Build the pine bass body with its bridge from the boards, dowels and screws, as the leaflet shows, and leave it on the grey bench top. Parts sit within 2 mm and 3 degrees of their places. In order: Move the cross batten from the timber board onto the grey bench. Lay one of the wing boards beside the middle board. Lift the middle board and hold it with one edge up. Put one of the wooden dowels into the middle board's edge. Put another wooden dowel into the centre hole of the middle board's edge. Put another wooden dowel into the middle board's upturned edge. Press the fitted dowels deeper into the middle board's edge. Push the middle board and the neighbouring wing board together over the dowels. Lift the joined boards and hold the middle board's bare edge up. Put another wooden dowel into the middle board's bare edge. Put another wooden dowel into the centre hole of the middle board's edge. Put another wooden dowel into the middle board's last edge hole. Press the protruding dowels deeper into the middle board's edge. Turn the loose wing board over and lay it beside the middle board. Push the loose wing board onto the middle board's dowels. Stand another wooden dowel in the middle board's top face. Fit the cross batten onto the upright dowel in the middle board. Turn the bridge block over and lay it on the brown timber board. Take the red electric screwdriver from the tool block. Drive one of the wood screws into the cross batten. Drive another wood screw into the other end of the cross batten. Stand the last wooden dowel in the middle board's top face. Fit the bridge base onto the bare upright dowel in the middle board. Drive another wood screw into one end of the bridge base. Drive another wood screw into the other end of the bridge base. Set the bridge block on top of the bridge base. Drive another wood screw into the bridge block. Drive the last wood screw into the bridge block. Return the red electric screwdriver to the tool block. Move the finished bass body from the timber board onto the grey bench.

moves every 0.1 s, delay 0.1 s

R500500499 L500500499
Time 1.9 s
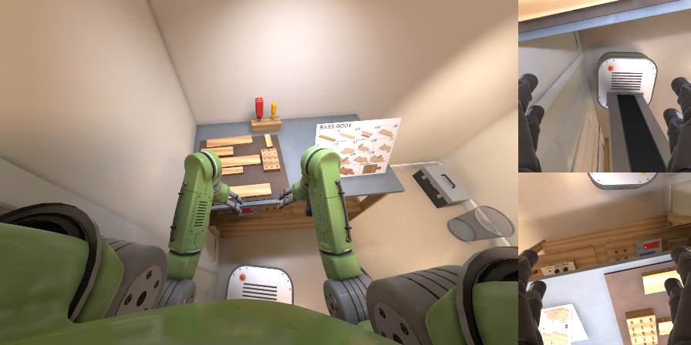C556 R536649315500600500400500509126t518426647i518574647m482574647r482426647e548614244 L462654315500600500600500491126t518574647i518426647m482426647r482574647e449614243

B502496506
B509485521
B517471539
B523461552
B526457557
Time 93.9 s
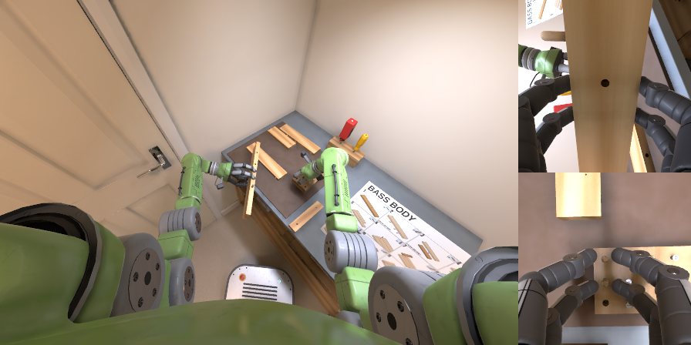C556 R548677363475592530577500564013t519485646i518515647m482515647r482485646e553615267 L488666353594532491469595503056t519536646i518464646m482464646r482536646e443623286

R500510499
R500508498
hold
R500500499
hold
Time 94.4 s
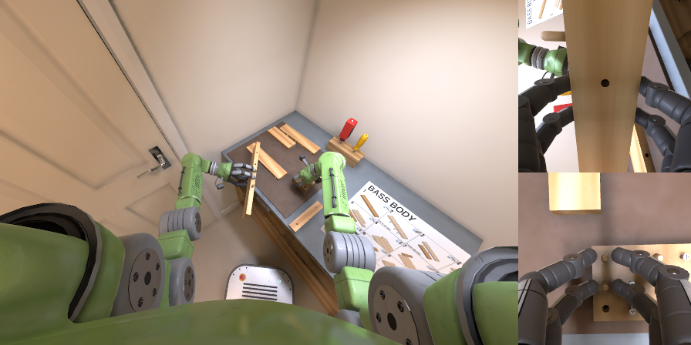C556 R548682363476592530577500564013t519485646i518515647m482514646r482486646e553616267 L488666353594532491468595503056t519536646i518464646m482464646r482536646e443623286

hold
Rt500503500i500496500m500496500r500503500
Rt500504500i500495500m500495500r500504500
Rt500504500i500495500r500505500
Rt500504500i500494500m500495500r500505500
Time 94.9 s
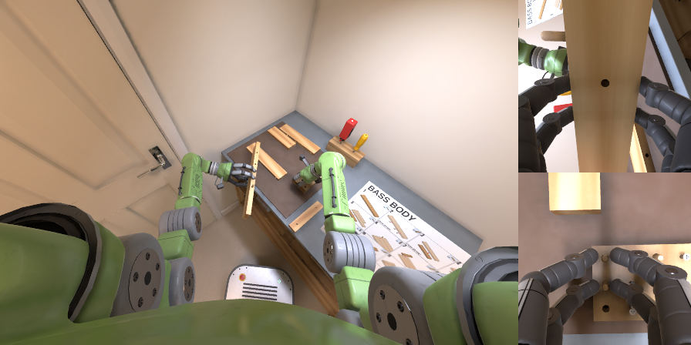C556 R548682363476592530577500564008t519488646i518512647m482512647r482487646e553616268 L488666353594532491468595503056t519536646i518464646m482464646r482536646e443623286

Rt500504500i500494500m500498500r500502500
Rt500504501i500495500m500500499r500499500
Rt500504500m500500499
R500497499t500502499i500495498m500494498r500505498
R500493499t500504497i500491495m500490497r500510497
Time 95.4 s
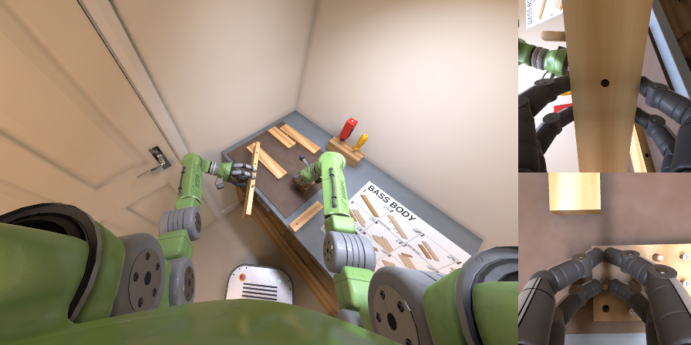C556 R548682363476592530577500564000t519493647i518507648m482511646r482489647e553616268 L488666353594532491468595503056t519536646i518464646m482464646r482536646e443623286

R500488499t500502498i500494497m500493498r500507498
R500485499
R501483499t500502499
R498482499500499501500
R491484500501496502500
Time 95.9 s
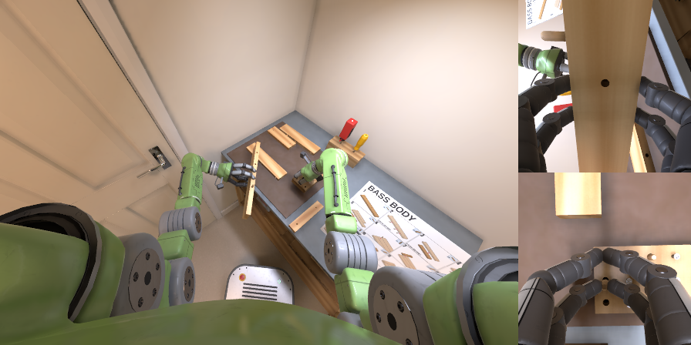C556 R548676363476592530577499564000t519492646i518505646m482510647r482490647e553614267 L488666353594532491469595503056t519536646i518464646m482464646r482536646e443623286

R484485501502491503500
R476484502502487505500
R470480503503484507500
R468478503504482507500
R469478502503482507500
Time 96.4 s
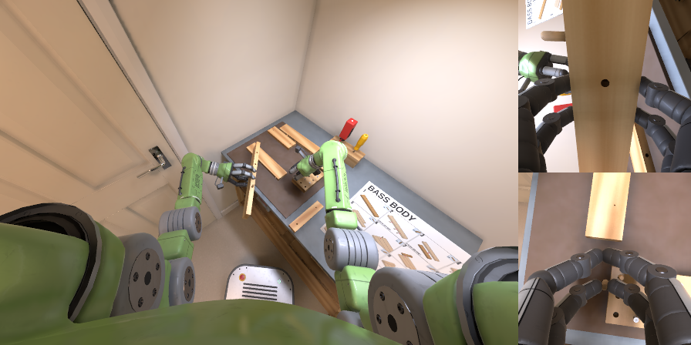C556 R537667364464589528565502576000t519492646i518505646m482510647r482490647e552611269 L488666353594532491468595503056t519536646i518464646m482464646r482536646e443623286

R468478503503483507500
R468479503503483507500t500502499i500496498
R468479503503482507500
R468478503504482507500
R468478503504483507500
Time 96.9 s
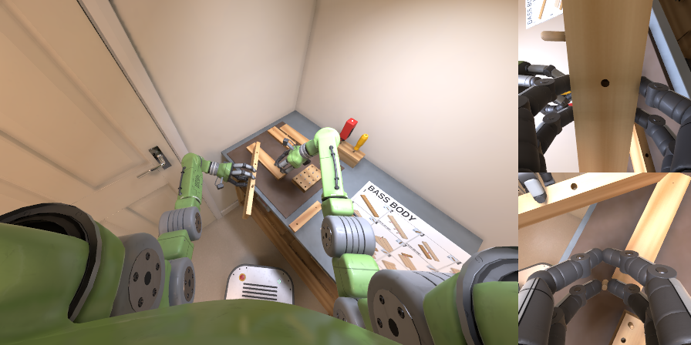C556 R520656365446582518536503593000t519492646i518505646m482510647r482490647e550607277 L488666353594532491468595503056t519536646i518464646m482464646r482536646e443623286

R467480503503484507500
R466484503502487505500
R466490502502490504500
R470495502
R479499501
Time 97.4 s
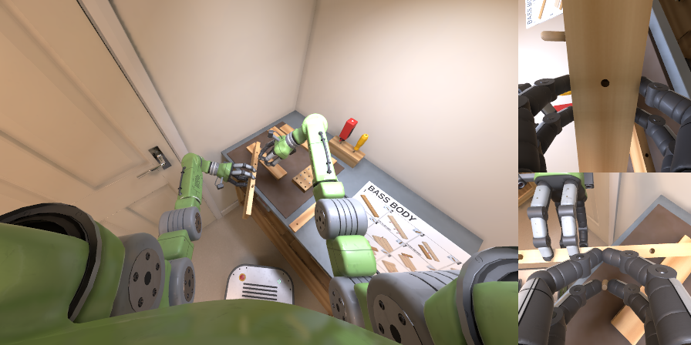C556 R501647367435576506510501599000t519492646i518505646m482510647r482490647e546603286 L488666353594532491468595503056t519536646i518464646m482464646r482536646e443623286

R490499499
R498500498
Ri500497498
hold
hold
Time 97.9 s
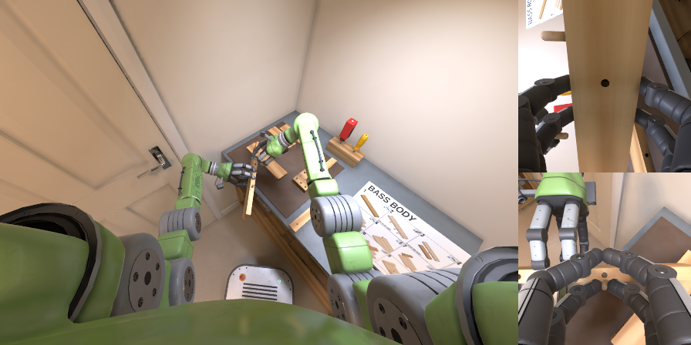C556 R495647368434575506509500600000t519492646i518505646m482510647r482490647e544603287 L488666353594532491469595503056t519536646i518464646m482464646r482536646e443623286

R496500499
R492502498
R494503498
R498503499
hold
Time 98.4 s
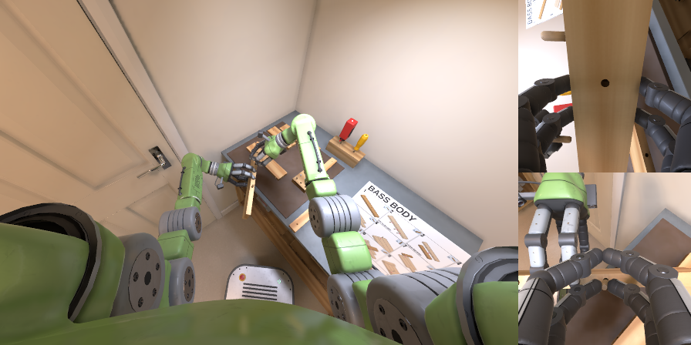C556 R493648367434575506509500600000t519492646i518505646m482510647r482490647e544603287 L488666353594532491469595503056t519536646i518464646m482464646r482536646e443623286

hold
hold
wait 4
R500501497
R500502497i500495499
R500503498
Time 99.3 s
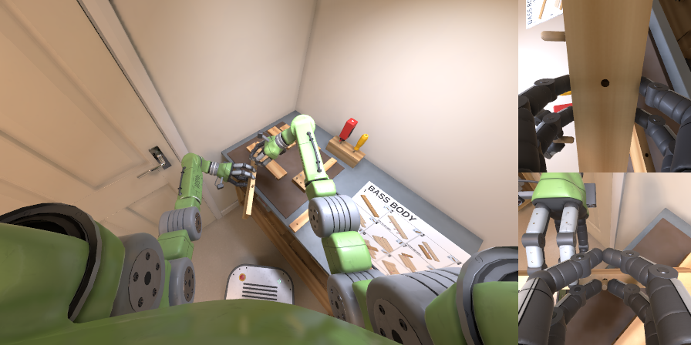C556 R493649367434575506509500600000t519492646i518505646m482510647r482490647e544603287 L488666353594532491469595503056t519536646i518464646m482464646r482536646e443623286

R499504498
R499504498t500503499i500496498
R499503499t500502499
hold
hold
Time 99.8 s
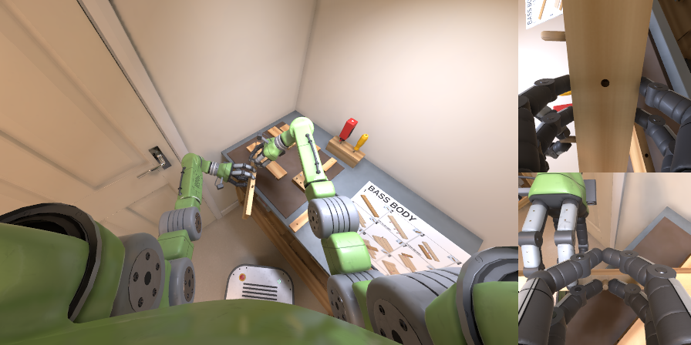C556 R492651367434575506509500600000t519492646i518505646m482510647r482490647e543604287 L488666353594532491468595503056t519536646i518464646m482464646r482536646e443623286

hold
R501499498t500501499i500498498m500494498r500504498
R501498498t500498500i500503500m500498499r500501499
R501497498t500495501i500508501m500503500r500497500
R501496498t500494501i500509501m500504500r500495500
R503493498
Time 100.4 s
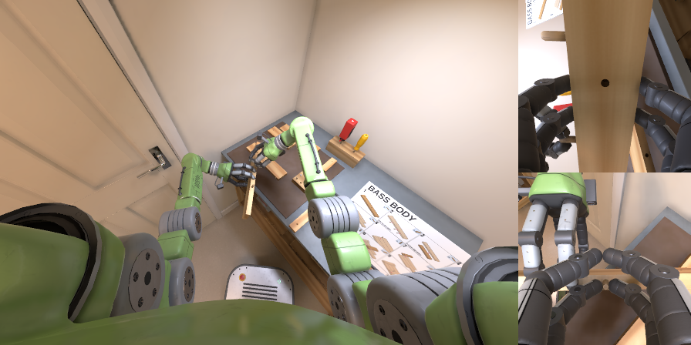C556 R493650367434575506509500600002t519490646i518507646m482512647r482490646e543604286 L488666353594532491469595503056t519536646i518464646m482464646r482536646e443623286

R504488498t500498500
R506482498
R509479499
R514491499499505498500
R520507499498510496500
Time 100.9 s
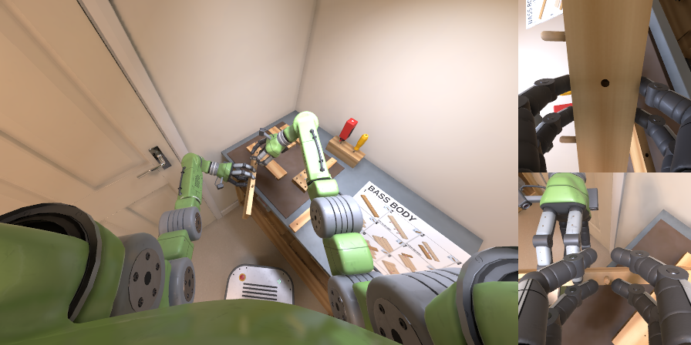C556 R495644367434575506509500600013t519486647i518514647m482515647r482485646e544601286 L488666353594532491469595503056t519536646i518464646m482464646r482536646e443623286

R528520498497515495500
R534526498496519493500
R537528498496521492500
R537528499496521492500
R537529499496521492500
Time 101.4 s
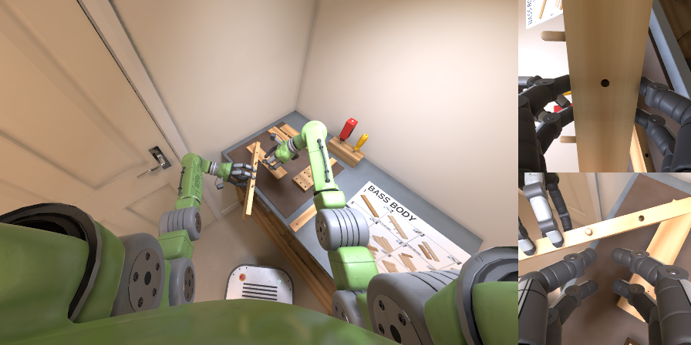C556 R510654368446582519538503593013t519486647i518514647m482515647r482485646e547606278 L488666353594532491469595503056t519536646i518464646m482464646r482536646e443623286

R537529499496521492500
R537529499496521491500
R536528499497520491500
R534523499498516493500
R532518499498512495500
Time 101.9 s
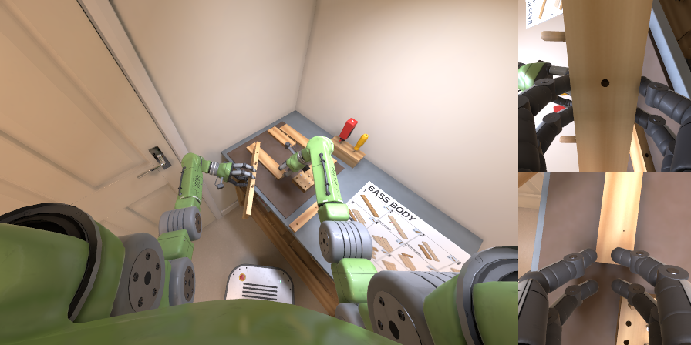C556 R531670368468590529570502572013t519486647i518514647m482515647r482485646e550610273 L488666353594532491469595503056t519536646i518464646m482464646r482536646e443623286

R527511499
R520506499500502499500
R511502499
hold
hold
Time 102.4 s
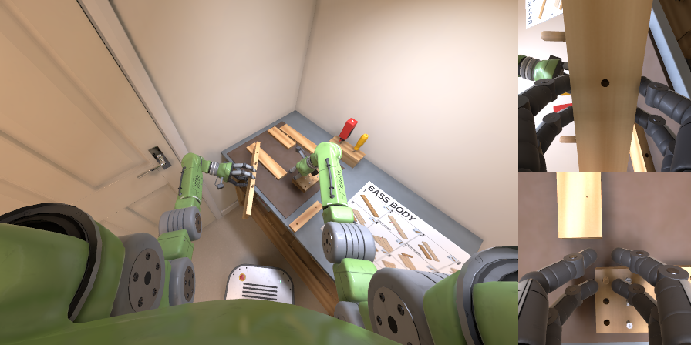C556 R543676368475592530577500563013t519486647i518514647m482515647r482485646e552612272 L488666353594532491468595503056t519536646i518464646m482464646r482536646e443623286

hold
hold
hold
R499499500
hold
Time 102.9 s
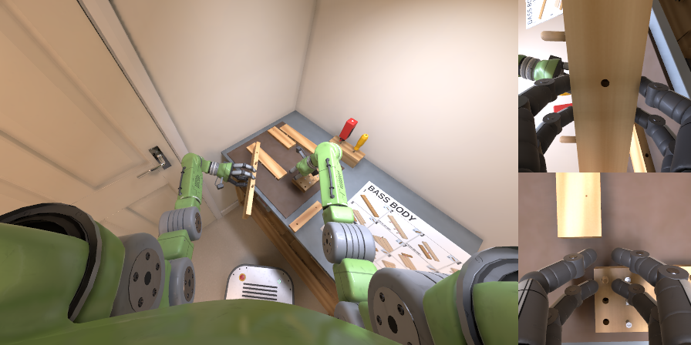C556 R543676368475592530577500563013t519486647i518514647m482515647r482485646e552612272 L488666353594532491469595503056t519536646i518464646m482464646r482536646e443623286

R500500499
hold
hold
R500503498
R500507498
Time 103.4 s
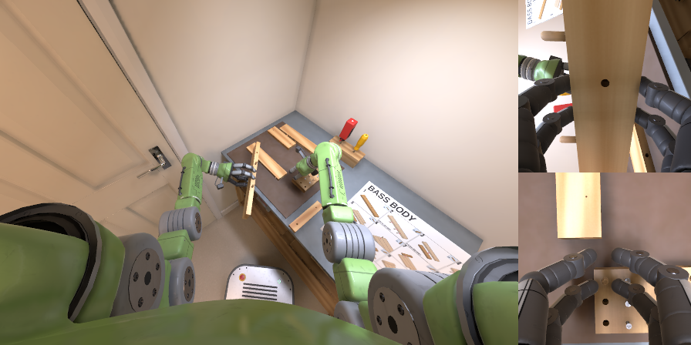C556 R543676369475592530577500564013t519486647i518514647m482515647r482485646e552612273 L488666353594532491468595503056t519536646i518464646m482464646r482536646e443623286

R501510499
R501511499
R501510499
R500507499
R500503499
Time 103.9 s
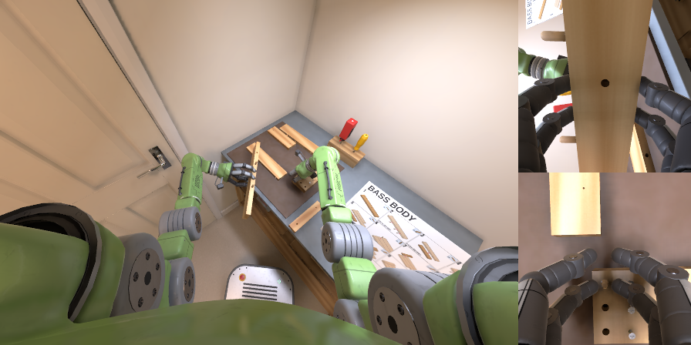C556 R543682369475592530577500564013t519486647i518514647m482515647r482485646e552614273 L488666353594532491468595503056t519536646i518464646m482464646r482536646e443623286

hold
R500500498
hold
hold
Rt500505500i500494500m500494500r500505500
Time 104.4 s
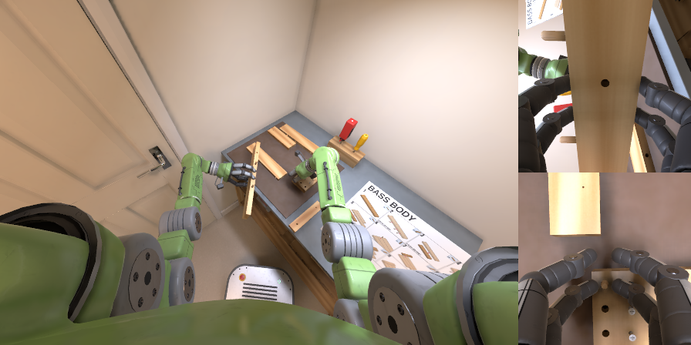C556 R543682369475592530577500564013t519486647i518514647m482515647r482485646e552614273 L488666353594532491469595503056t519536646i518464646m482464646r482536646e443623286

hold
Rt500505500i500494500
Rt500505500i500494500m500494500r500505500
Rt500505500i500495500m500499500r500501500
Rt500502499i500497498m500496498r500503498
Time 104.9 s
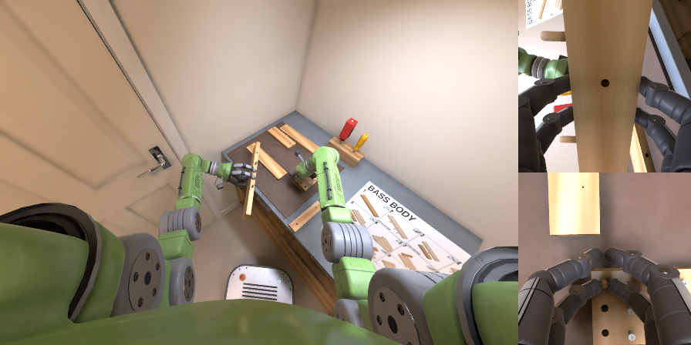C556 R543682369475592530577500564000t519492647i518507647m482510648r482489647e552614273 L488666353594532491468595503056t519536646i518464646m482464646r482536646e443623286

R500499499t500504497i500492495m500490495r500509496
R500496499
R500491499t500502499i500496498m500494498r500505498
R500487499i500497499
R500484499
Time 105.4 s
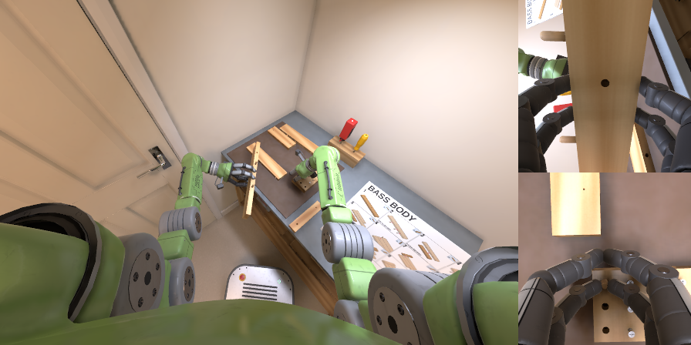C556 R543680368475592530577500563000t519493646i518506646m482510647r482490646e552613273 L488666353594532491469595503056t519536646i518464646m482464646r482536646e443623286

R500482499t500502499 Lt500468488i501546482m501545484r501454479
R497483500500498501500
R491485503501495502500
R484485507502490504500
R477483510503485505500
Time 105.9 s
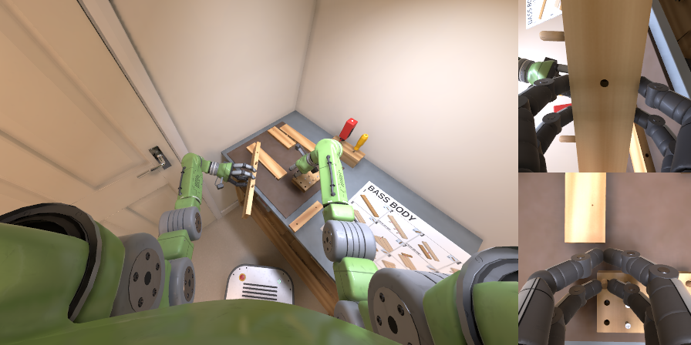C556 R540671370472591530574501567000t519493646i518506646m482509647r482489646e552611273 L488666353594532491468595503056t519535645i518463646m482463646r482535646e443623286

R474480511503483506500
R474478511503483507500 Lt500469489m501547483r501455480
R473478511503483507500
R473478511504483507500
R474479511504483507500
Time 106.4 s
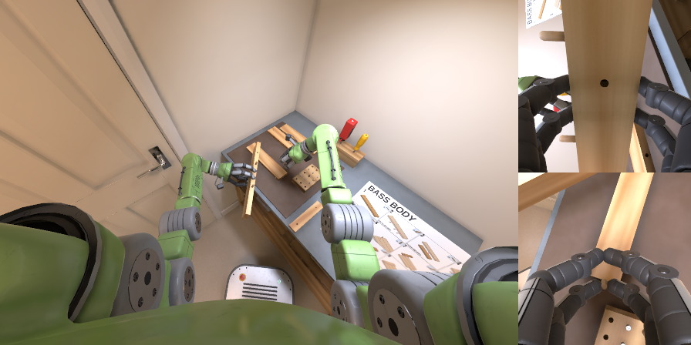C556 R526661376454586523549503587000t519493646i518506646m482509647r482489646e551606283 L488666353594532491468595503056t519535645i518463646m482463647r482536646e443623286

R474479511503483507500
R473478512503483507500
R472478512504483507500
R470481511504484506500
R468486509503487505500
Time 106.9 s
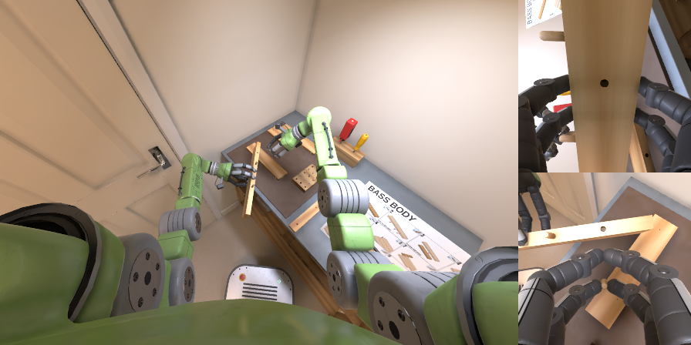C556 R510650382438578511519502598000t519493646i518506646m482509647r482489646e549599296 L488666353594532491468595503056t519535645i518463646m482463647r482536646e443623286

R469491506501492503500
R474496503
R482499500
hold
hold
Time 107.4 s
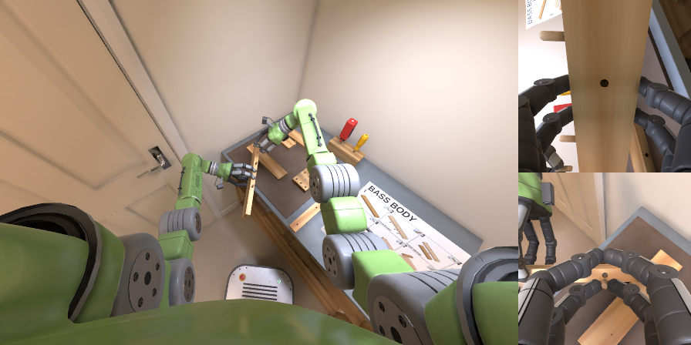C556 R497647385435575505509501600000t519493646i518506646m482509647r482489646e544594304 L488666353594532491469595503056t519535645i518463646m482463647r482536646e443623285

hold
R501500499
Re500512500
hold
hold
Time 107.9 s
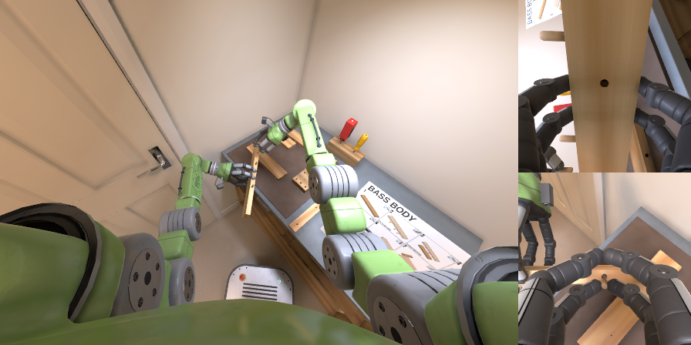C556 R497647385435575505509501600000t519493646i518506646m482509647r482489646e544595304 L488666353594532491469595503056t519535645i518463646m482463647r482536646e443623286

Re501506500
hold
hold
R501499498
R500500498
R497501498
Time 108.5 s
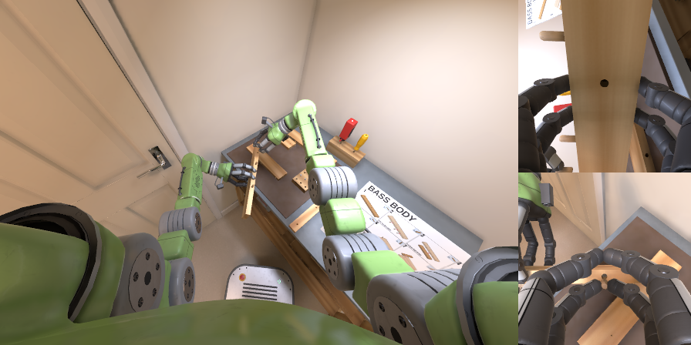C556 R497647385434575506509501600000t519493646i518506646m482509647r482489646e544596304 L488666353594532491469595503056t519535645i518463646m482463647r482536646e443623286

R496502498
R497503498
R499503498
hold
hold
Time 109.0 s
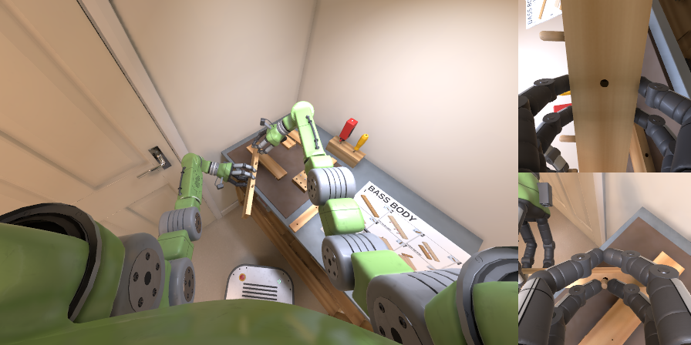C556 R495649385434575505509501600000t519493646i518506646m482509647r482489646e543597304 L488666353594532491469595503056t519535645i518463646m482463647r482536646e443623286

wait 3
R501499498
hold
hold
R500500499
R499502499
R499503499
R499503499
R499503499
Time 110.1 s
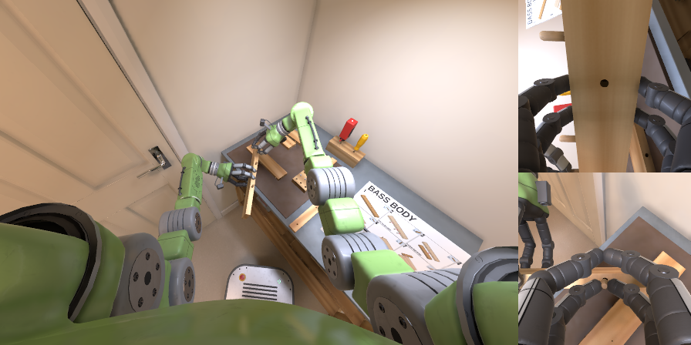C556 R495650385434575505509501600000t519493646i518506646m482509647r482489646e543597304 L488666353594532491469595503056t519535645i518463646m482463647r482536646e443623286

R499503498
R500501498501500500500
hold
hold
R500499498t500501499i500498499m500495498r500504498
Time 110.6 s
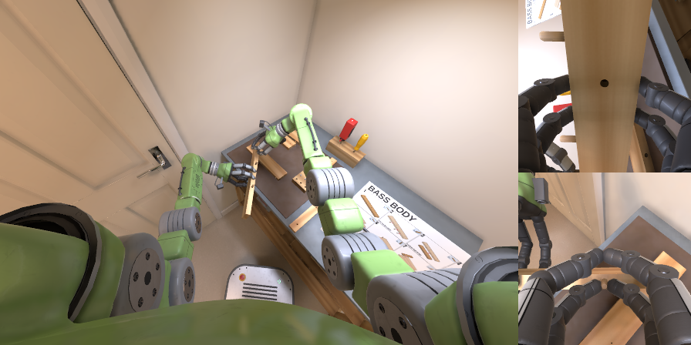C556 R495651385435575506509500600000t519493646i518506646m482509647r482489646e543598304 L488666353594532491468595502056t519535645i518463646m482464647r482536646e443623286

R501498498t500498500i500502500m500499499r500501499 Lt500469490i501547481m501546482r501454480
R501497498t500494500i500507500m500504499r500497500
R502495498t500494501i500508501m500505500r500496501
R503492498t500495501m500505500
R504490498m500503500r500498500
R503492497t500499500m500501500
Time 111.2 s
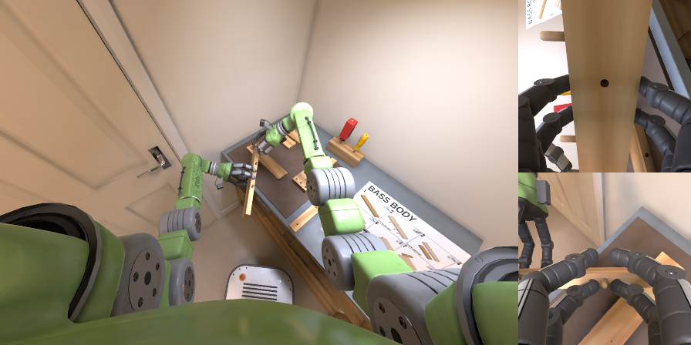C556 R495649385435575506509500600010t519487647i518513647m482514646r482486647e543597304 L488666353594532491469595503056t519536645i518463646m482464647r482536646e443623285

R502494497i500501500
hold
hold
hold
R500500499500500501500t500505500i500495500m500496500r500505500
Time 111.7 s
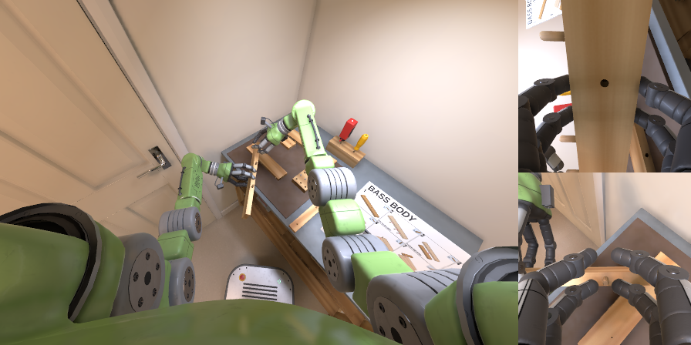C556 R496647385435575506509500600013t519486647i518514647m482515646r482485646e544597303 L488666353594532491469595503056t519536645i518463646m482464647r482536646e443623286

hold
R500500499t500505500i500494500m500495500
R499501499t500505500i500494500m500495500r500505500
R499505498t500505500i500494500m500495500r500505500
R498507498t500504500m500495500r500505500
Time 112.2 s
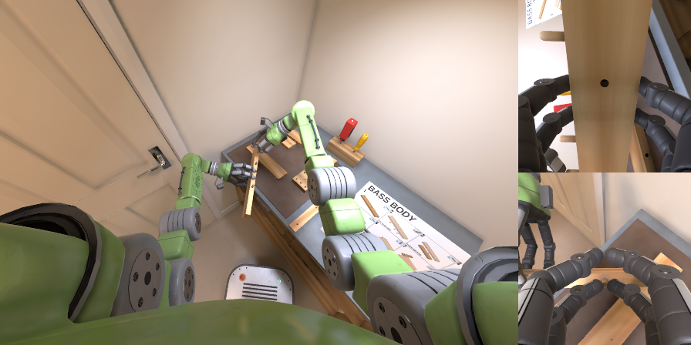C556 R495648385434575506509500600000t519493647i518508647m482509647r482491647e544597304 L488666353594532491469595503056t519536645i518463646m482464647r482536646e443623286

R498508498t500502499i500497498m500499499r500502499
R498508498t500504498i500493497m500495498r500505498
R498508498
Rm500495498r500504498
R501496497
